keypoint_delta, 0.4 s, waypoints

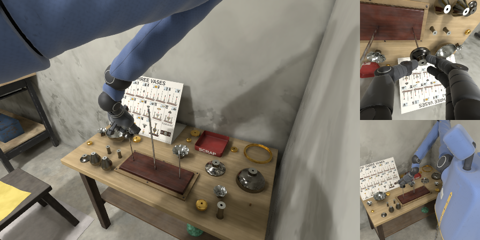R -249 542 765, 0 84 54, -90 -24 37, 19, tips 0 -15 174, 15 23 177, -15 29 178. Base. Camera 1493, -1 54 84, 100 2 0

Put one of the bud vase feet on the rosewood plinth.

R504617503481500499508507488t500507497i500491497m500500500 B500500500
